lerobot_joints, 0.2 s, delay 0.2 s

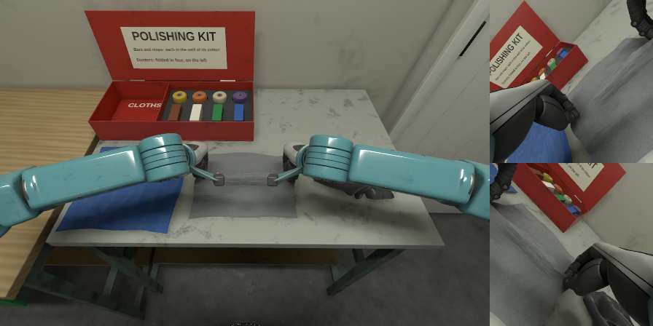R joints 66 36 -82 113 27 -79 75, 490 -111 863, 0 0 -100, 100 6 0, 0, tips 16 43 122, 19 58 125, 4 57 124. L joints 63 35 -77 112 26 -81 72, 492 107 863, 0 1 -100, -100 7 0, 0, tips 11 -51 120, 19 -49 123, 4 -56 125. Torso joints 304. Base. Head 0 52. Camera 145 0 1353, 62 0 -78, 0 -100 0
{"right_j1.pos": 66.2, "right_j2.pos": 36.1, "right_j3.pos": -81.9, "right_j4.pos": 113.1, "right_j5.pos": 27.2, "right_j6.pos": -79.1, "right_j7.pos": 75.4, "right_grip.pos": 0, "right_thumb_x.pos": 15.7, "right_thumb_y.pos": 43.1, "right_thumb_z.pos": 122.1, "right_index_x.pos": 19.2, "right_index_y.pos": 58.5, "right_index_z.pos": 124.6, "right_middle_x.pos": 3.8, "right_middle_y.pos": 56.8, "right_middle_z.pos": 124.1, "left_j1.pos": 62.6, "left_j2.pos": 34.6, "left_j3.pos": -77.5, "left_j4.pos": 112.3, "left_j5.pos": 25.6, "left_j6.pos": -80.6, "left_j7.pos": 71.8, "left_grip.pos": 0, "left_thumb_x.pos": 11.2, "left_thumb_y.pos": -50.8, "left_thumb_z.pos": 119.5, "left_index_x.pos": 19.4, "left_index_y.pos": -49.0, "left_index_z.pos": 123.0, "left_middle_x.pos": 4.0, "left_middle_y.pos": -56.1, "left_middle_z.pos": 124.8, "t1.pos": 304.4, "forward.pos": 0.0, "left.pos": 0.0, "turn_left.pos": 0.0, "pan.pos": -0.1, "tilt.pos": 51.6}

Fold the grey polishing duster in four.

{"right_j1.pos": 69.4, "right_j2.pos": 36.8, "right_j3.pos": -80.4, "right_j4.pos": 116.5, "right_j5.pos": 31.2, "right_j6.pos": -82.8, "right_j7.pos": 75.2, "right_grip.pos": 0, "right_thumb_x.pos": 18.9, "right_thumb_y.pos": 67.3, "right_thumb_z.pos": 109.9, "right_index_x.pos": 19.7, "right_index_y.pos": 39.4, "right_index_z.pos": 116.4, "right_middle_x.pos": 4.4, "right_middle_y.pos": 48.4, "right_middle_z.pos": 120.2, "left_j1.pos": 66.3, "left_j2.pos": 35.3, "left_j3.pos": -76.7, "left_j4.pos": 115.7, "left_j5.pos": 29.6, "left_j6.pos": -84.4, "left_j7.pos": 72.1, "left_grip.pos": 0, "left_thumb_x.pos": 18.2, "left_thumb_y.pos": -68.8, "left_thumb_z.pos": 109.5, "left_index_x.pos": 19.5, "left_index_y.pos": -34.7, "left_index_z.pos": 115.5, "left_middle_x.pos": 5.0, "left_middle_y.pos": -46.1, "left_middle_z.pos": 119.8, "t1.pos": 305.6, "forward.pos": 0.0, "left.pos": 0.0, "turn_left.pos": 0.0, "pan.pos": -0.1, "tilt.pos": 51.6}
